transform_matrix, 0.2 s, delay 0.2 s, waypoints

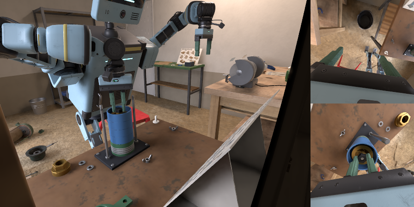R 425 -213 190, 1 -1 -100, -61 -79 0, 24. L 455 335 349, 0 0 -100, 0 -100 0, 110. Base. Camera 935 -555 422, -65 68 -34, 73 68 -2
right matrix: 0.794 -0.607 0.009 0.425 -0.607 -0.794 -0.007 -0.213 0.011 0.000 -1.000 0.190; gripper: 0.024
left matrix: 1.000 0.001 0.001 0.455 0.001 -1.000 0.000 0.335 0.001 0.000 -1.000 0.349; gripper: 0.110
base: 0.000 0.000 0.000

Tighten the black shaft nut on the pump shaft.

right matrix: 0.812 -0.583 0.009 0.425 -0.583 -0.812 -0.007 -0.213 0.011 0.001 -1.000 0.190; gripper: 0.013
left matrix: 1.000 0.001 0.000 0.455 0.001 -1.000 0.000 0.335 0.000 0.000 -1.000 0.349
base: -0.001 0.000 0.000
